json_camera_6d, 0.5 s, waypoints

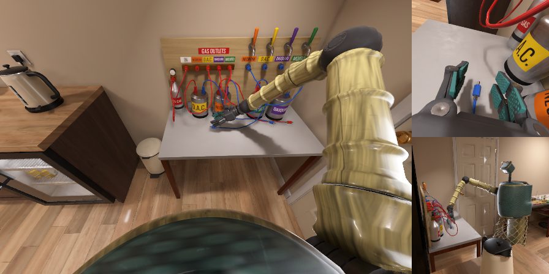R 62 -117 949, -81 30 51, 16 -72 68, 60. Base. Camera 687, 0 -69 -72
{"arm": {"position": [0.062, -0.117, 0.949], "rotation": [-0.564, -0.632, -0.531, 0.164, -0.717, 0.678], "gripper": 0.060}, "base": [0.000, 0.000, 0.000]}

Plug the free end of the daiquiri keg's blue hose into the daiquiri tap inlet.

{"arm": {"position": [0.059, -0.122, 0.957], "rotation": [-0.558, -0.632, -0.538, 0.156, -0.716, 0.680], "gripper": 0.060}, "base": [0.000, 0.000, 0.000]}
